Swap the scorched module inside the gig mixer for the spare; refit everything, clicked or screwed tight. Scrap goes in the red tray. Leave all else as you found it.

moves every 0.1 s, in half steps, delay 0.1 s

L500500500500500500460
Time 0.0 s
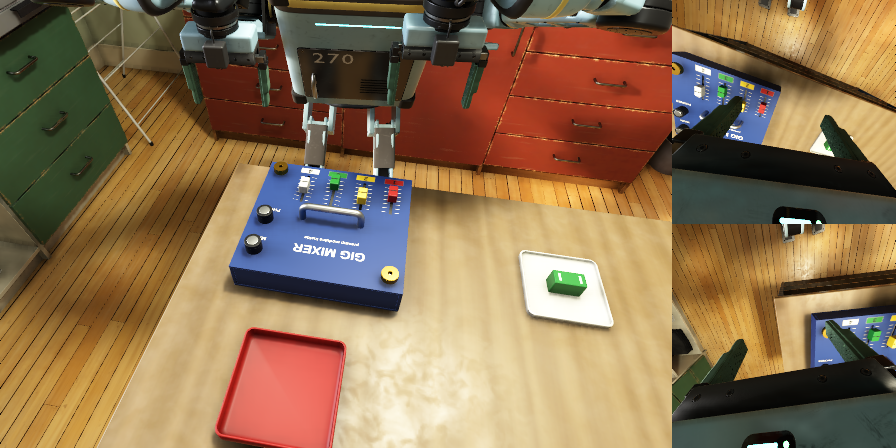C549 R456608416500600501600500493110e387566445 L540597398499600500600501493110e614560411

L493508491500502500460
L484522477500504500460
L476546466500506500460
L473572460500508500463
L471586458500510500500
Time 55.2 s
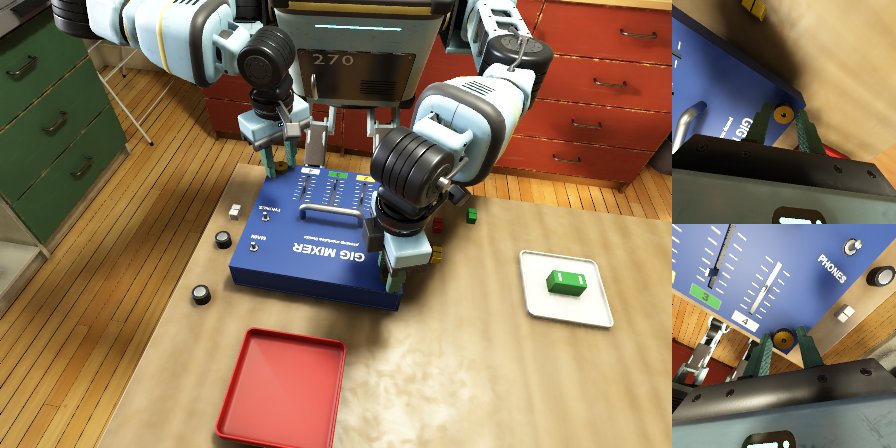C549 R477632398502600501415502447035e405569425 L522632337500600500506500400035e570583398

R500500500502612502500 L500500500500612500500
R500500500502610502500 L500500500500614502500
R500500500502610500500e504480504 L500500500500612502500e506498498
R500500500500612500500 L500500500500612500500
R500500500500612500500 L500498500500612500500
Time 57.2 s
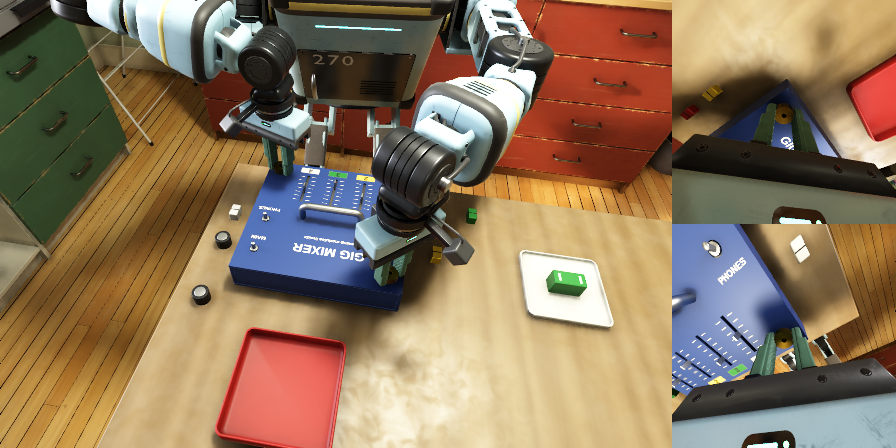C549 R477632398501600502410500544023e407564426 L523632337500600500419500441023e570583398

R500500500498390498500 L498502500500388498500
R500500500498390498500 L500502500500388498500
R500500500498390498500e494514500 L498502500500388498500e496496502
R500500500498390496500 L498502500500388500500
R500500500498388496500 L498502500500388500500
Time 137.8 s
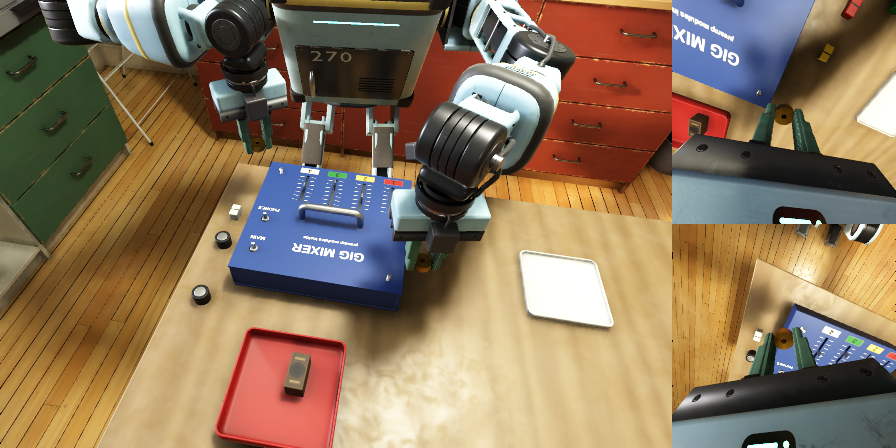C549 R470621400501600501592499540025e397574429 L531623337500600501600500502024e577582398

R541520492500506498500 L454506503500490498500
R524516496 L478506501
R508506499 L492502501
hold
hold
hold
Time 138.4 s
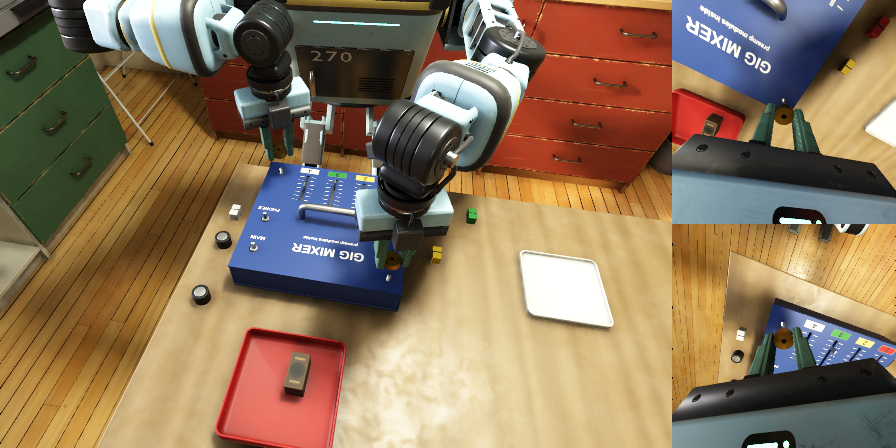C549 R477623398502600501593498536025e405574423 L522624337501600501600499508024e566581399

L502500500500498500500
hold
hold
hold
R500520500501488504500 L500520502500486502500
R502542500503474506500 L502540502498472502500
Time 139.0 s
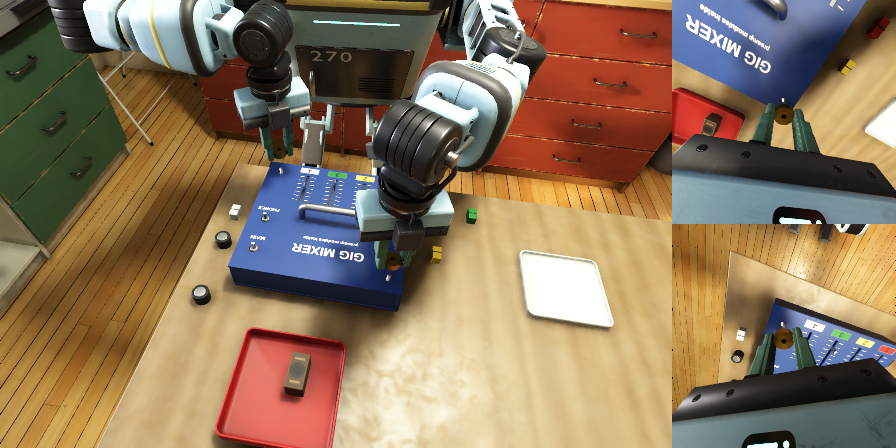C549 R477623398502600501593498536025e405574423 L523624337501600501600499509024e566581399

R504546499503466504500 L502544500500468502500
R502536500500468502500 L502534500500470502500e512514496
R500520502500480500500 L498520500500482500500
hold
L500502500500498500500
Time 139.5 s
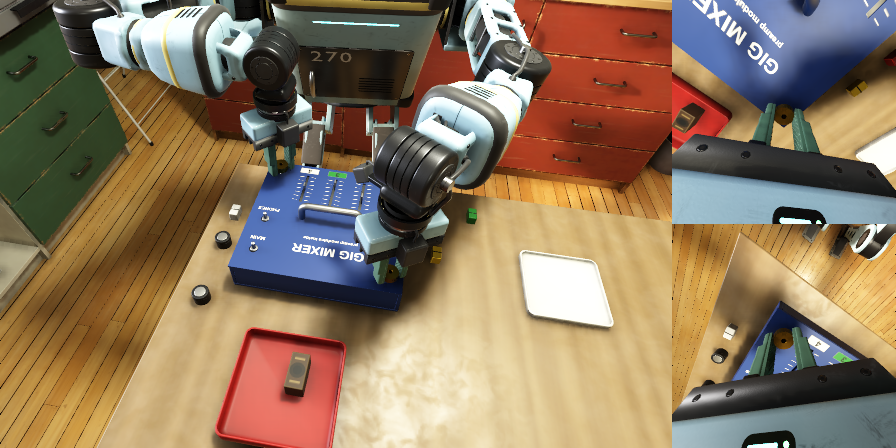C549 R477632398499600502582500557025e406579422 L523632338499600500595501533024e570586398

hold
hold
R502502500500544500500e502494500 L502502500500536500500
R502502500498590500500 L502502500500570500500
R502502500498610500500e500488502 L502502500500582500500
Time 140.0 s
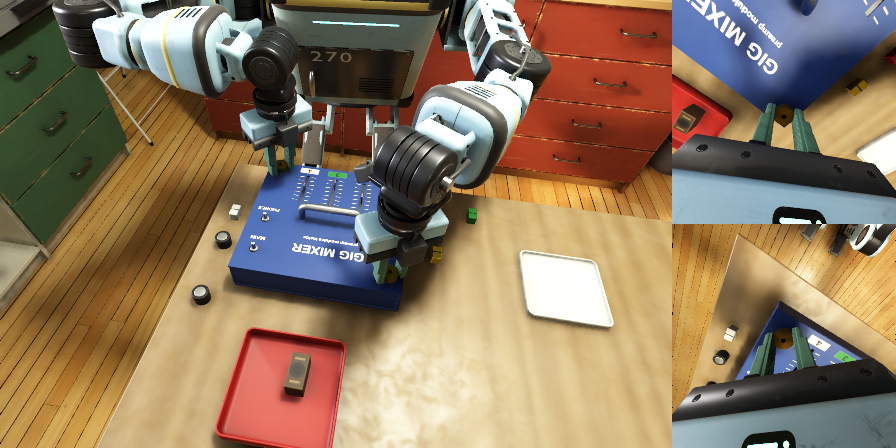C549 R477632398499600502592500539024e406578422 L523632338499600500599501517024e570586398

R502502500498612502500 L500502500500584500500
R502502500498612502500 L500502500498582502500
R502502500498612502500e504490499 L500502500498582502500
R504502499498612502500 L500502500500582502500
R504502499498614502500e504488499 L500502500500584502500
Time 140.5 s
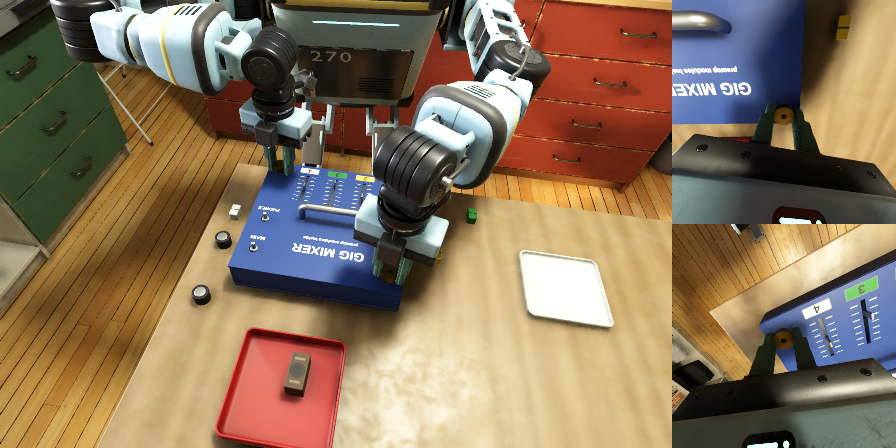C549 R477632398499600502587502450024e406576422 L523632338499600500587501450024e570586398

R504502499498612502500 L500502500500584502500
R504502499498612502500e506486499 L500502500500582502500
R504502499498612500500 L500502500500582502500
R504502499498612500500e502486502 L500502500500584502500e504492501
R504502497498612500500 L500502500500584502500
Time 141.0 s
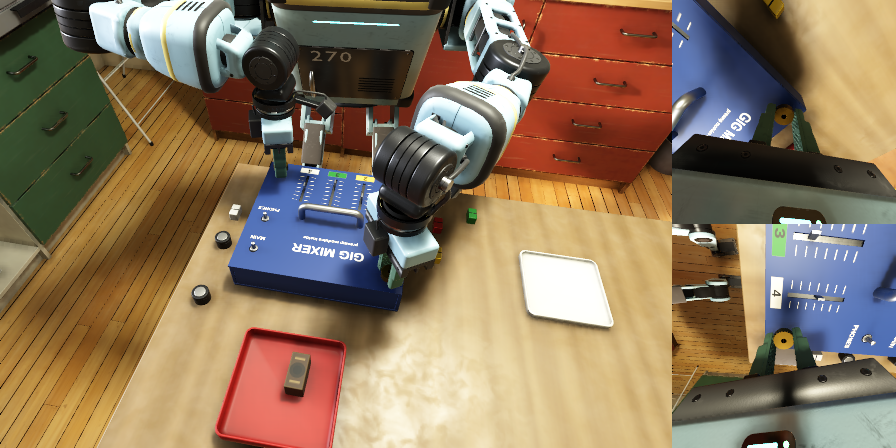C549 R477632398498600502492502400024e406572423 L523632338499600500519500402024e570585398

R502502498498614500500 L500502500500582502500
R502502498498614500500e504486501 L500502500500582500500
R502502498498612502500 L500502500500582500500
R502502498498612502500 L500502500500582502500
R502502498498612502500e506482501 L500502500500582502500
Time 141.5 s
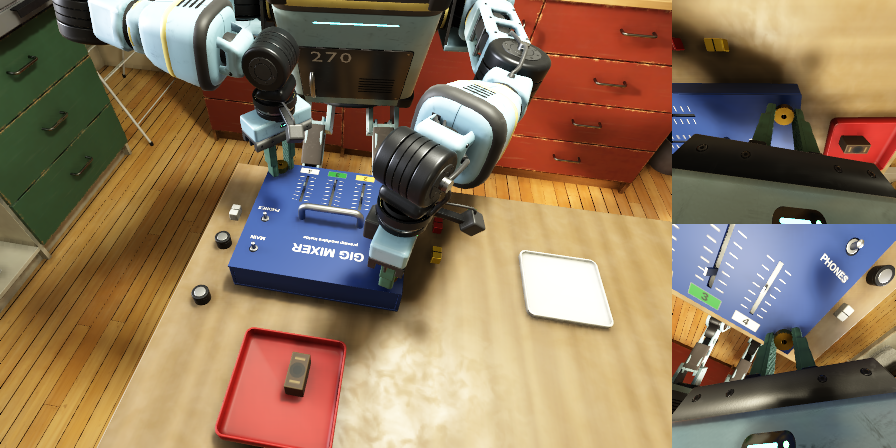C549 R477632398499600503410500456023e407570423 L523632338499600501445500416024e570585398

R502502500498612502500 L500502500498584502500
R502502500496612503500 L500502500498584502500
R502502500497612505500e506482501 L500502500498582502500
R502502500499612504500 L500502500498582502500
R502502500498612502500 L500502500500582502500e502494502
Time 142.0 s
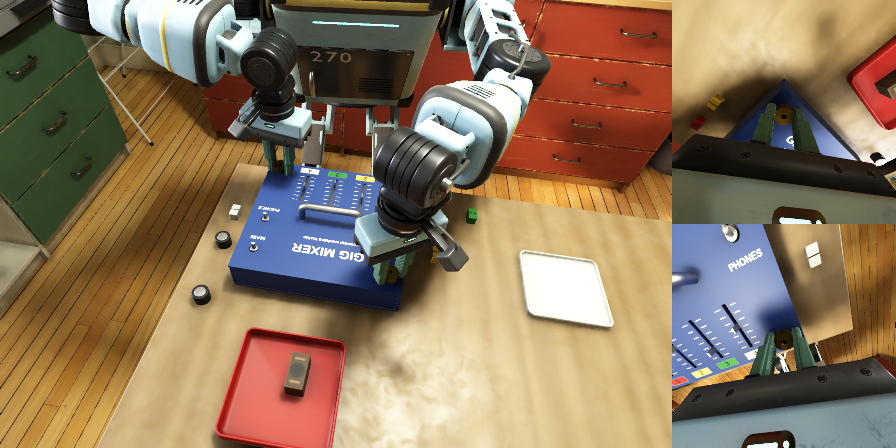C549 R477632398499600502416498554023e407565424 L523632338499600500402499478024e570586398

R502502500498612502500e510482501 L500502500500582502500
R502502500499612504500 L500502500498584502500
R502502498498606502500 L500502500498578502500
R502502498500568502500e508486501 L502502500500548502500
hold
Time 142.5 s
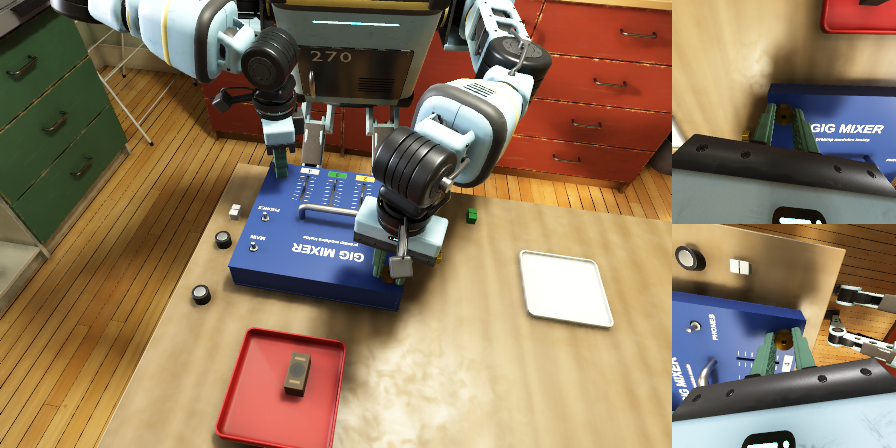C549 R477632398499600502490498600023e408562425 L523632338499600500410499544024e570585398

hold
R502500498500502500500 L500502500500500500500
hold
R502500498500502500512 L502502500500500500511
L500500500
R500498500500492500500 L500498500500492500500
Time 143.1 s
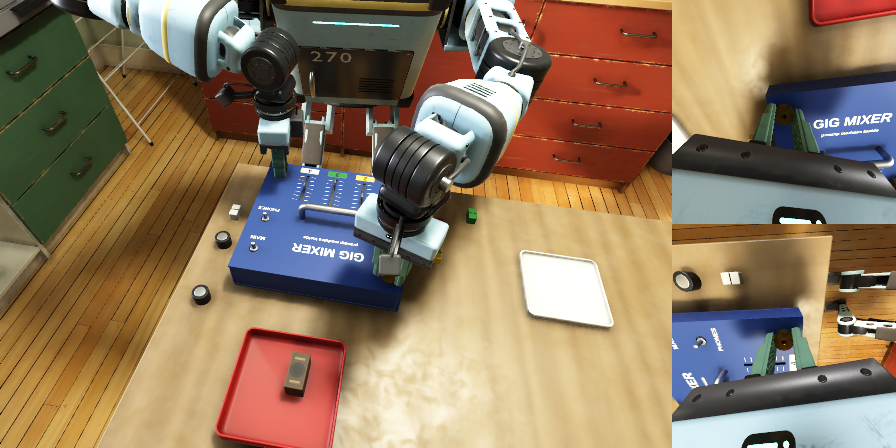C549 R477632398499600502501498600029e409561425 L523632338499600500414499551025e570585398

R498496502500454500500 L500496500500452500500
R498498502502414500500 L500498500502412500500
R500500500502394500500 L500500500502392500500
R500500498502390498500e498512498 L500500500500388500500e502496498
R500500500502390498500 L500500500500388498500
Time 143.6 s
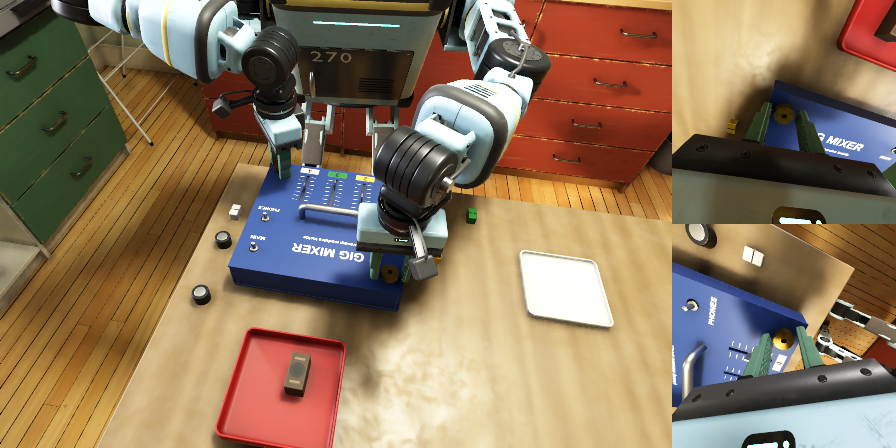C549 R477632398499600502442497581035e408564424 L523632338499600501401499489035e570585398

R500500500502390498500 L500500500502388498500
R500500500502390498500 L500500500502388500500
R500500500502390500500 L500500500500388500500
R502500500500388500500e499508496 L500500500502388498500e500498502
R502500500502388498500 L500500500502388498500
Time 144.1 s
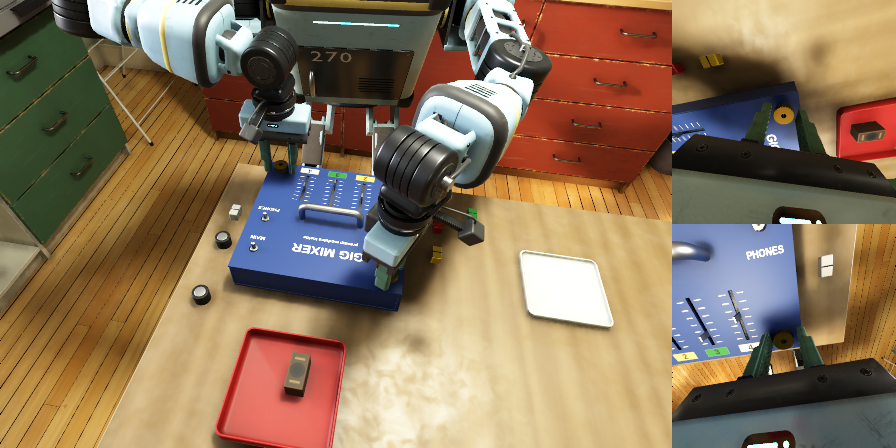C549 R477632398499600503400498502035e407568423 L523632338499600500450500413035e570586398

R500500500502390498500 L500500500502388500500
R498500500502390498500 L500500500500388500500
R500500500502390498500e498510498 L502500500502388498500e500498502
R500502500502390498500 L500500500502388498500
R500500500502388498500 L498500500500388500500
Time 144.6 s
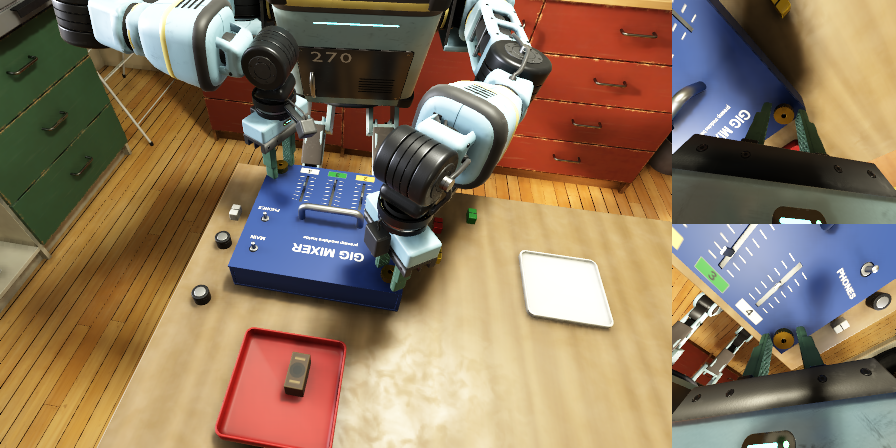C549 R477632398499600502447501415035e406572423 L523632338499600501550501413035e570586398

R500500500502388500500e498510498 L500502500500388500500
R502500500502390500500 L502500500502388500500
R502500500502390498500 L500500500502386500500e498498500
R500500500502390498500 L500500500502388498500
R498500500500390498500 L500500500502388498500
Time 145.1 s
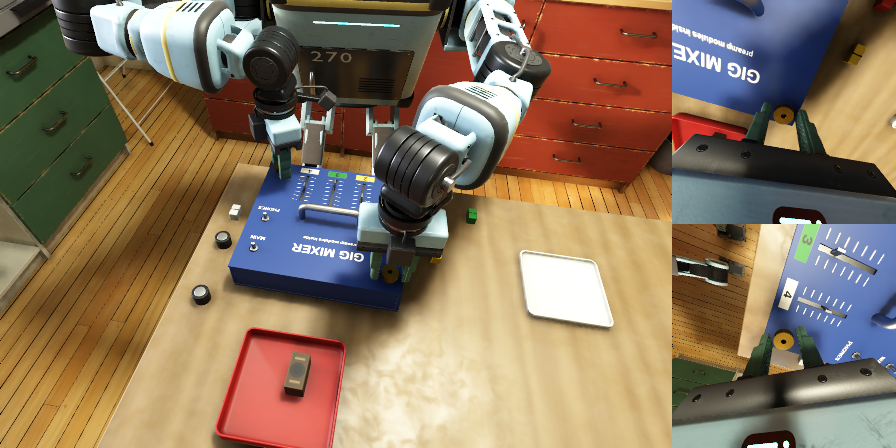C549 R477632398499600503546503411035e406575422 L523632338499600501600501500035e570586398

R500500500502388498500e498506500 L500502500502388500500e500504500
R500500500502388500500 L500500500500388500500
R500500500502390500500 L500498500500388498500e502496500
R500502500502390498500 L500500500502386498500
R500500500502390498500 L500500500502386500500
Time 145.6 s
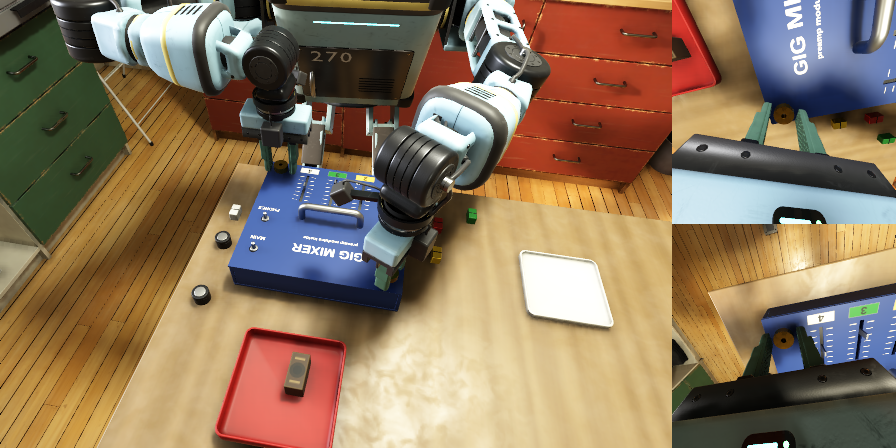C549 R477632398498600502600502493035e406577422 L523632338499600501551500586035e570586398

R500500500502390498500e502508498 L500500500500388500500
R502500500500388500500 L500500500500390498500e502498500
R500500500500396500500 L500500500502396498500
R500498500500436500500 L500496498500434500500
R498502500502476500500 L500504500500476500500
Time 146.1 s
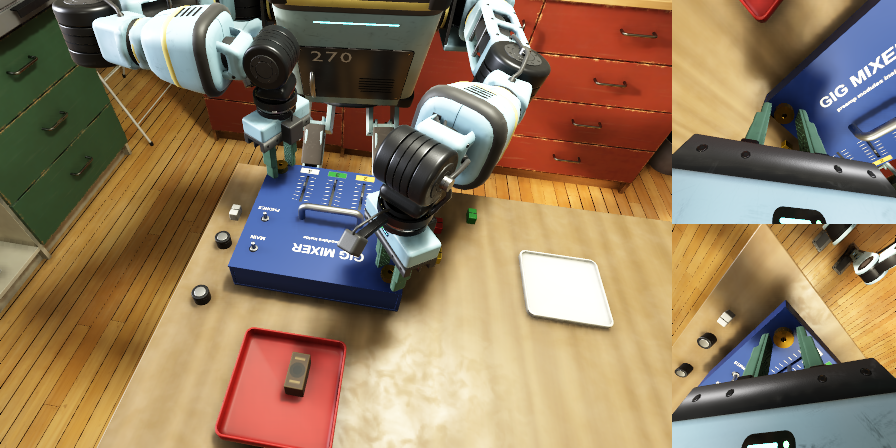C549 R477632398498600502553499585035e406580422 L523632337499600501447499585035e569587398

L500500500
hold
R500500500500510500465 L500500500500508500465
R500500500498548500500 L500500500500546500500
R500500500498588500500 L500500500500588500500
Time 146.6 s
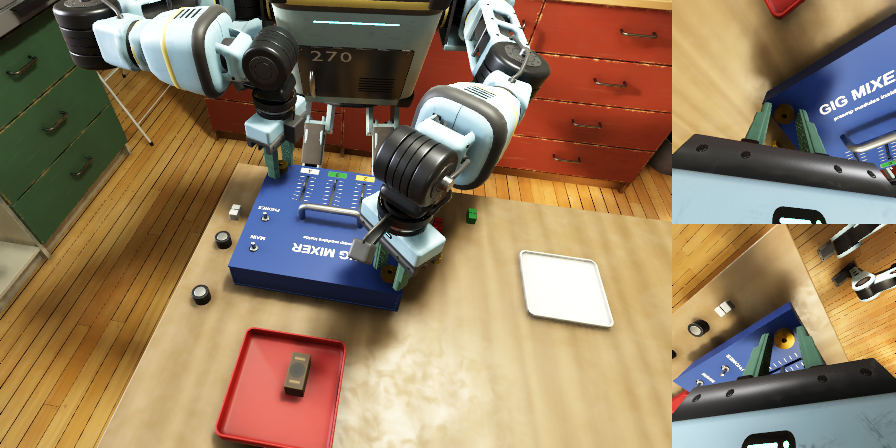C549 R477632398498600502551499586030e406580422 L523632337499600500445499583033e570587398

R500500500498606500500e498492502 L500500500500608502500
R500500500498610502500 L500500500498612502500
R500500500498610502500e502486500 L500500500498612502500
R500500500498610502500 L500500500498612500500e504490499
R500500500498612502500 L500500500498612500500
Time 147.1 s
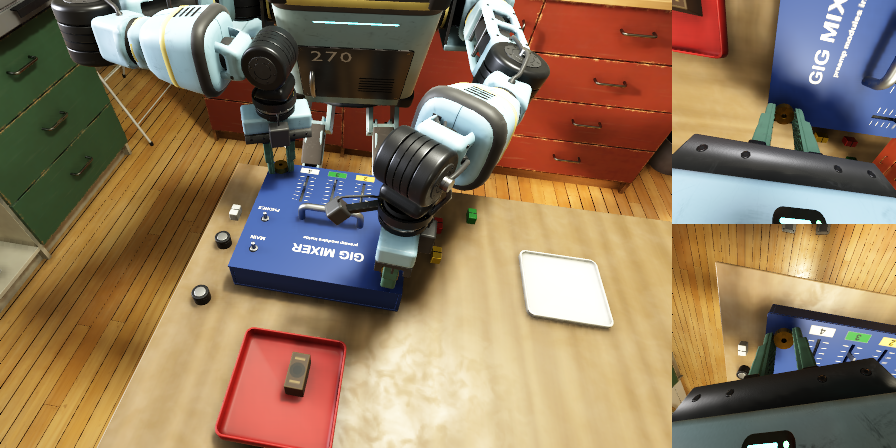C549 R477632398499600502599501510025e405578422 L523632338499600501535500594025e569587398

R500500500499612504500 L500500500500612502500
R500500500499610504500e506484499 L500500500500612502500
R500500500499610504500 L500500500498612502500
R500500500498612502500 L500500500498612502500
R500500500498612502500e506490499 L500500500498612502500
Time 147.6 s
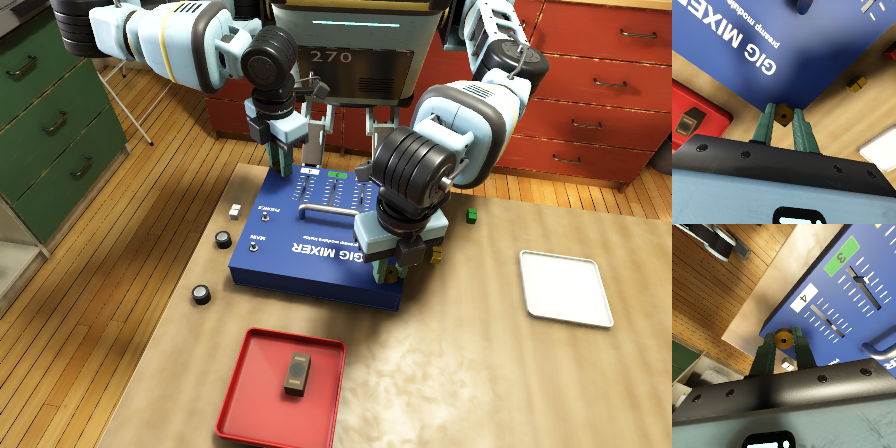C549 R477632398499600502551502414024e406575423 L523632338500600500600500507025e569586398

R500500500500610502500 L500500500500612502500
R500500500498610502500e504482501 L500500500500612502500
R500500500498612502500 L500500500501612504500
R500500500498612502500 L500500500501614504500e504494499
R500500500498612502500 L500500500500612502500
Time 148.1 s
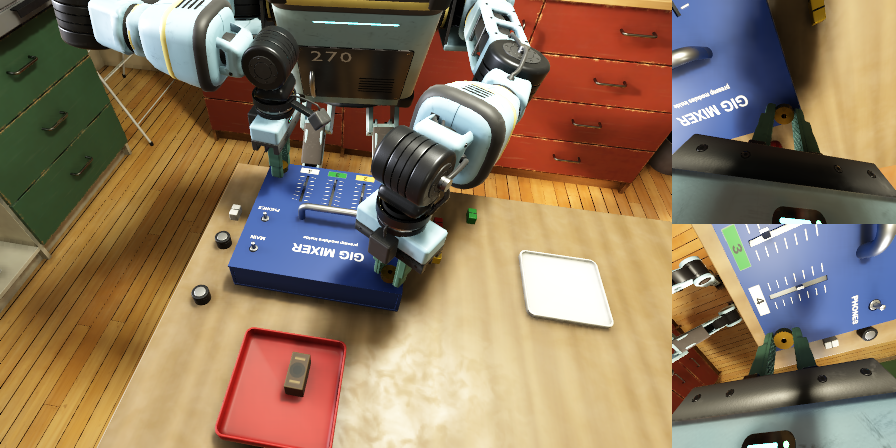C549 R477632398499600502461502408024e406572423 L523632338500600500565500424025e569586398

R500500500498610502500e504484501 L500500500500612502500
R500500498498610502500 L500500500500612502500
R500500498498612502500 L500500500498612502500
R500500498496612503500e505480503 L500500500498612502500
R500500498497610505500 L500500500500612502500
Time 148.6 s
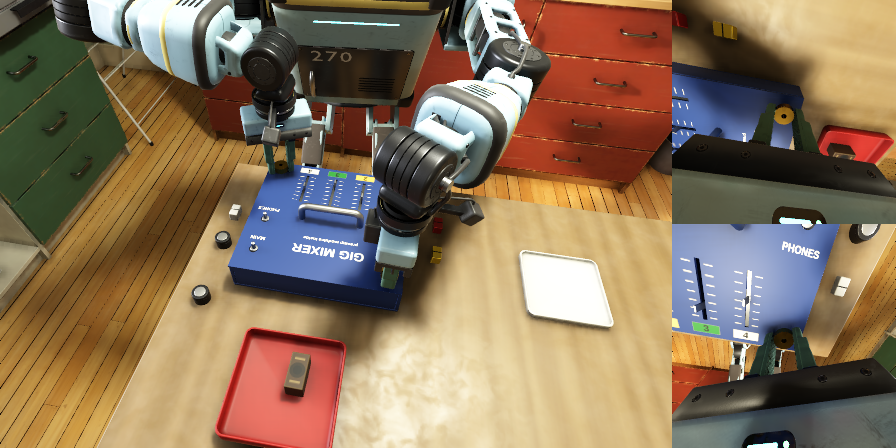C549 R477632398499600503401500486024e406569423 L523632338499600500466500406025e570585398

R500500498497610505500 L500500500498612502500e504492499
R500500500499612504500 L500500500498614502500
R500500500498612502500 L500498500498612502500
R500500500498612502500e507480503 L500498500498612502500
R500500500499610504500 L500498500498612502500
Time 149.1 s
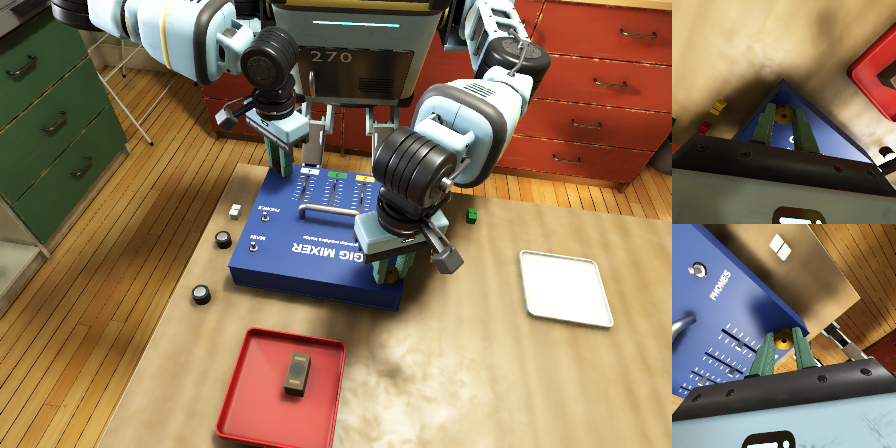C549 R477632398500600502438498578024e407565424 L523632338500600501402500482025e570585398

R500500500499602504500 L500498500498604502500
R500500500500566502500 L500498500500566502500
L500498500500524502500
L500498500500504502500
hold
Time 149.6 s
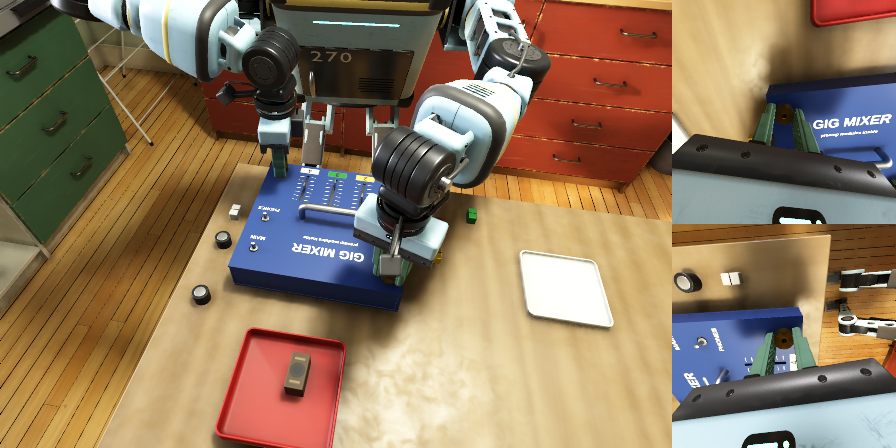C549 R477632398499600502503498600024e409561425 L523632338500600500414500550025e570585398

R500500500500492500511 L500498500500492502510
R500500500502454500500e496502501 L500498500502454502500
R500500500502412498500 L500500500502412500500
R500500500502392498500 L500502500502392498500e500496502
R500500500502390500500 L500502500502388498500
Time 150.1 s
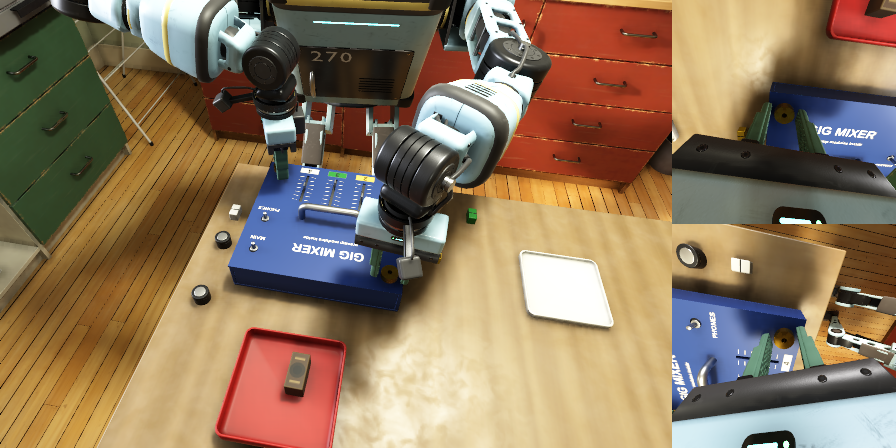C549 R477632398499600502470498595035e408563424 L523632337499600501402499520035e570585398

R500498500502390500500e497514496 L500500500500388500500
R500500500502388498500 L500500502500388500500
R500502500502388498500e498510498 L502500500502388498500
R500502500502388500500 L500500500502388498500
R500498500502388500500 L498500500500388500500
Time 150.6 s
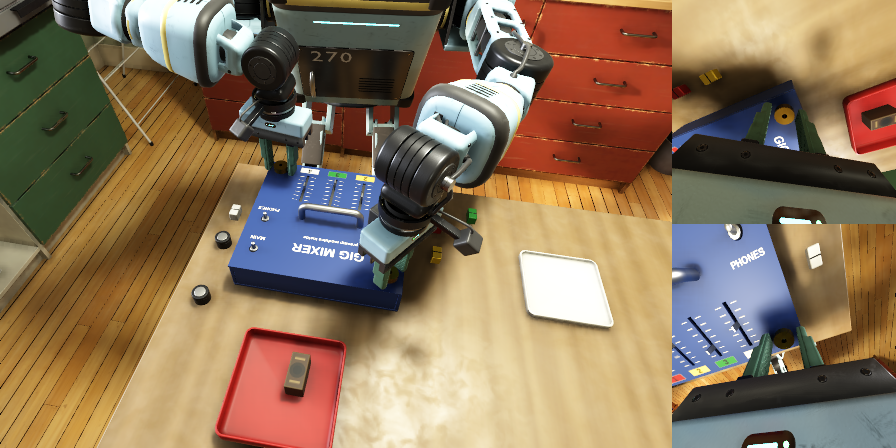C549 R477632398499600502403498523035e407567424 L523632338499600501434500425035e570585398

R500500500502390498500 L500500500500388500500
R500500500502390498500 L500500500502388500500e500494500
R500500500502388498500e500510498 L500500500502388498500
R500500500502388498500 L500500500502388498500
R500500500502390498500 L500500500502388500500
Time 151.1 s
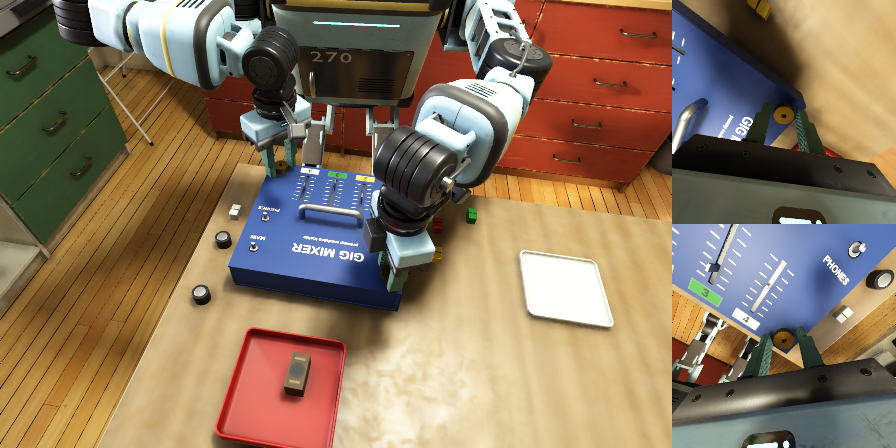C549 R477632398499600502439501421035e406572423 L523632337500600500541500409035e570585398

R500500500502390498500e500512498 L500500500502388500500
R500500500502388500500 L500500500500388500500
R500500500502388498500 L500500500500388498500
R500500500502388498500e496508501 L502500500502388498500
R500500500500390498500 L500500500502388500500e500498500
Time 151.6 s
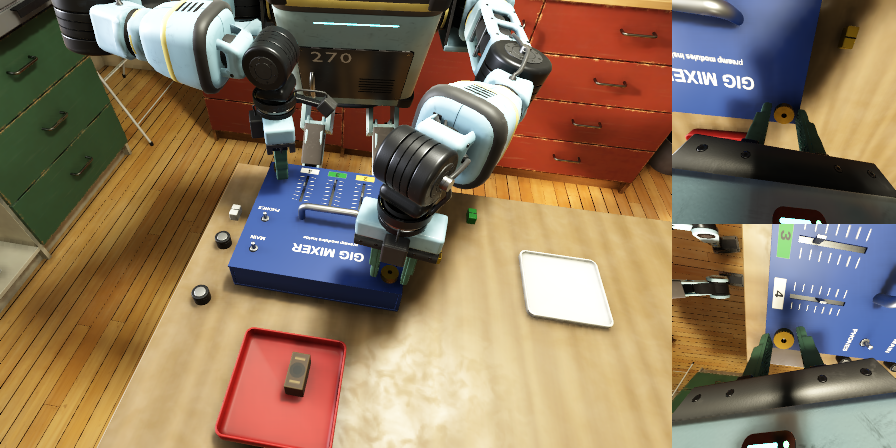C549 R477632398499600503537503407035e406575422 L523632337499600500599501490035e569586398

R502500500500390498500 L500500500500388500500
R500500500502388500500 L500500500500388500500
R500502500502388500500 L500502500502388500500
R500500500502388500500e500508498 L500500500502388500500e500496500
R500500500502390498500 L500500500502388498500
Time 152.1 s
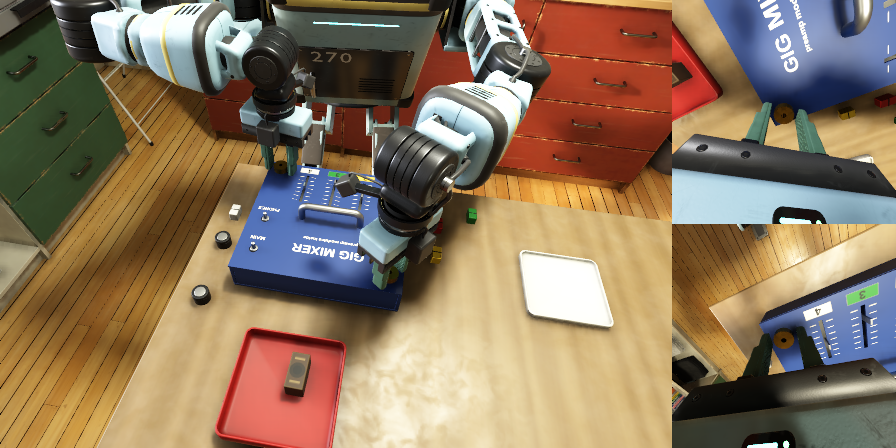C549 R477632398499600502597502474035e406578422 L523632337499600500567500574035e570587398

R500500500502390498500 L500498500502388498500
R500500500502388500500e502506498 L498500500502388500500
R500500500502388500500 L500500500500388498500
R500500500502396498500 L502500500500396498500
R500500500500436498500 L500500500500434500500
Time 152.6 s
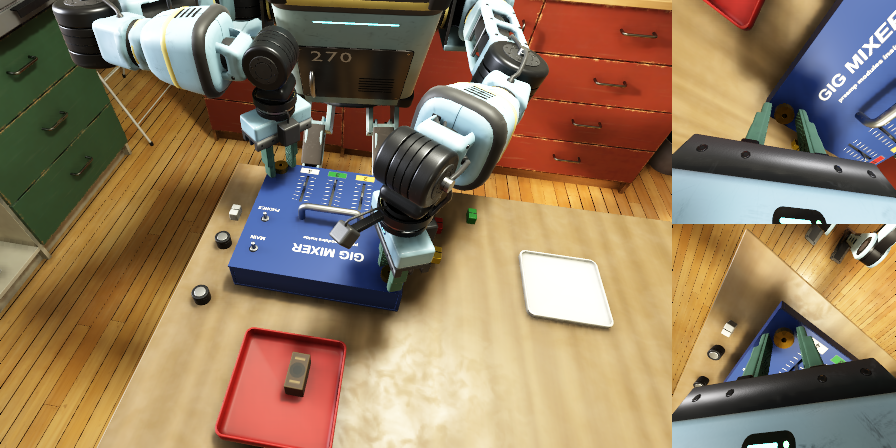C549 R477632398499600503564499577035e406581422 L523632338499600501460499592035e569587398

R500500500500476500500
hold
hold
R500500500498546500465e498488502 L500500500500546500465
R500500500498592500500 L500500500500592500500e500492502
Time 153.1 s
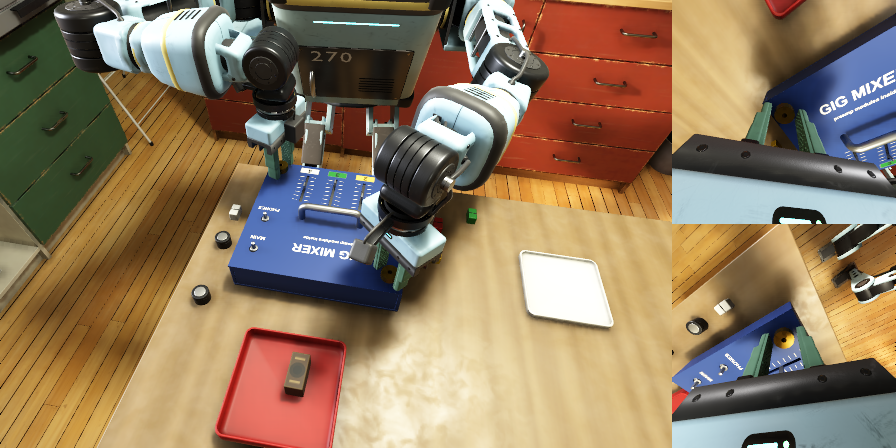C549 R477632398499600502548499588035e406581422 L523632337499600500443499582035e569587398

R500498500498610502500 L500500500498612500500
R500498500500610502500 L500500500498612502500
R500498500498612502500 L500500500498612502500
R500498500498612502500e500488500 L500500500500612500500
R500498500498612502500 L500500500500612500500
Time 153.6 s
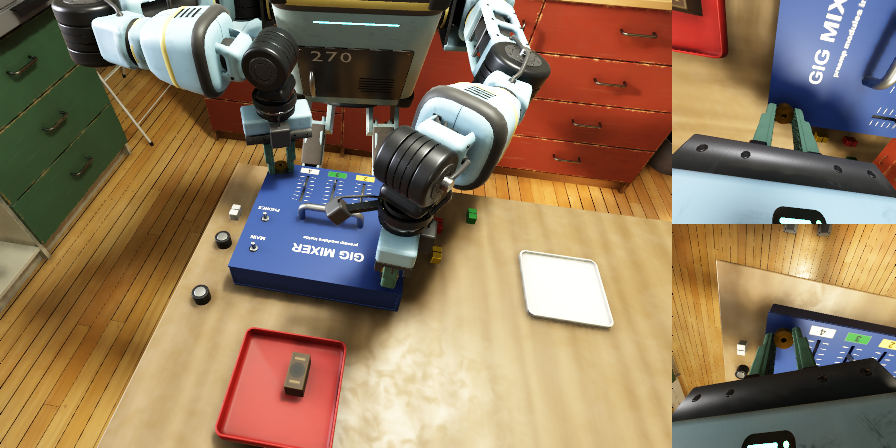C549 R477632398499600503600501501024e406578422 L523632338499600501544500590023e569587398

R500498500498612502500 L500500500498612502500e504494499
R500498500498610502500 L500500500498612502500
R500498500499610504500e502480502 L500500500498612502500
R500498500499612504500 L500500500498612502500
R500498500499612504500 L500500500500612502500
